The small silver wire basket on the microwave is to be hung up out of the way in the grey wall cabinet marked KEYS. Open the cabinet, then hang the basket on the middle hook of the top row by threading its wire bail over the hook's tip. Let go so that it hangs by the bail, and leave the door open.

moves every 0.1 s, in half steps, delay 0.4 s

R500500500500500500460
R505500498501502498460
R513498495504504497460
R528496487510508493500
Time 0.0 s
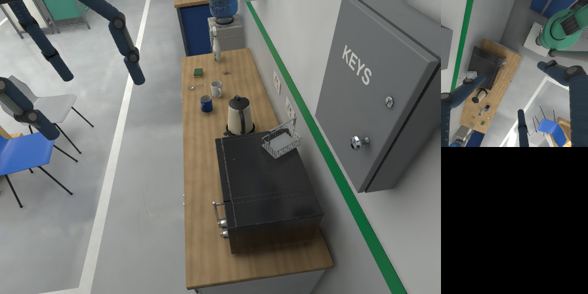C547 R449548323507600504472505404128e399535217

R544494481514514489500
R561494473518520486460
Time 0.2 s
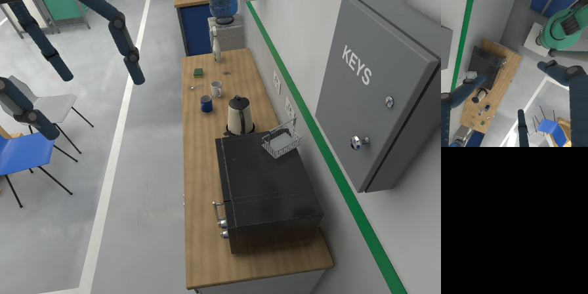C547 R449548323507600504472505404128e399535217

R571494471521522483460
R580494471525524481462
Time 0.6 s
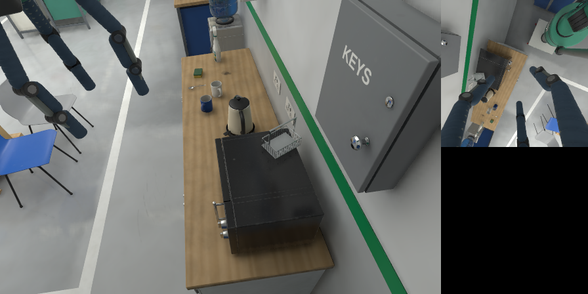C547 R456547320512599510465514407088e397535213

R589504480523526480500
R587508483524526478500
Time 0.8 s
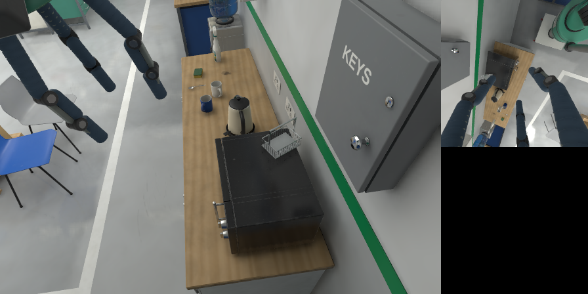C547 R463547317519597516459523412083e394535209

R587510483524526478500
R588516490524524478500
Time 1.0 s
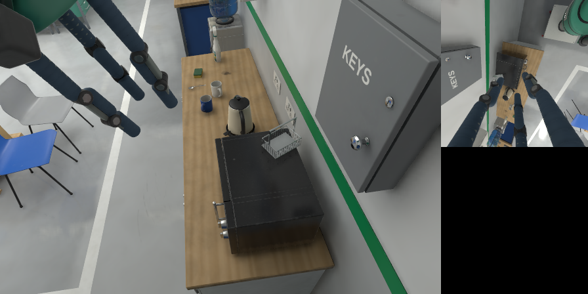C547 R472547314526594523453533418050e391536204

R588524501524524478500
R584530508524526478500
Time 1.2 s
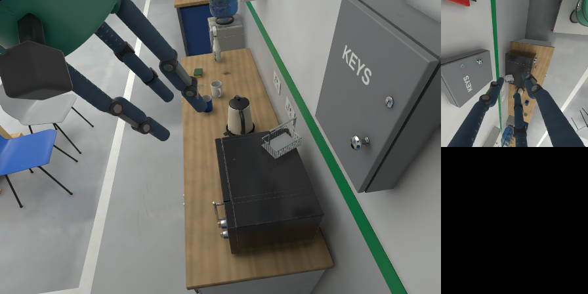C547 R481548312534590527448542425050e387537201

R580536513525526479500
R578544523525524481500
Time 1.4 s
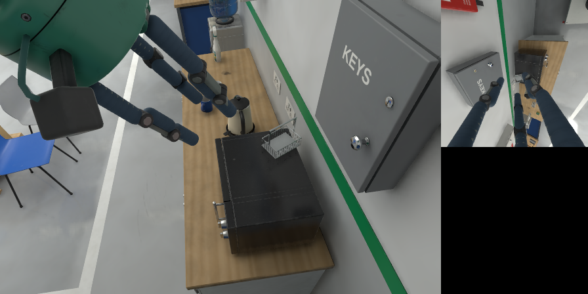C547 R490549311543585531446552434050e384538199

R572550531525524481500
R565554537524526478500
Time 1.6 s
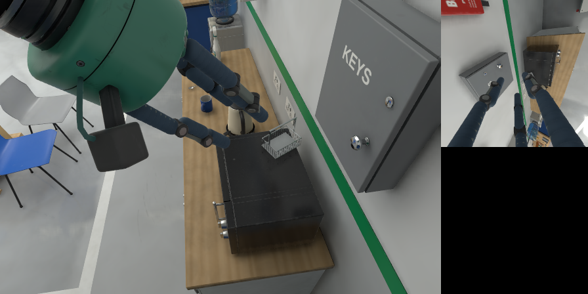C547 R499552311552579534444561443050e382539198

R560560541524526478500
R555564548525524479500
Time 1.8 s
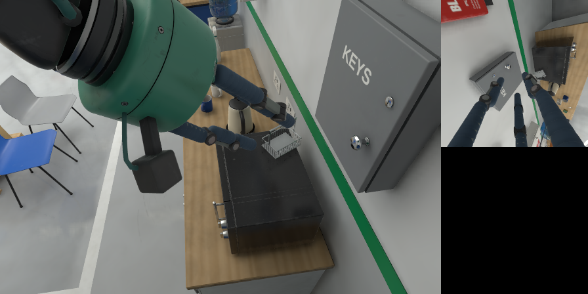C547 R508556313560572535444569454050e380539197

R550566550525522481500
R546568552525522481500
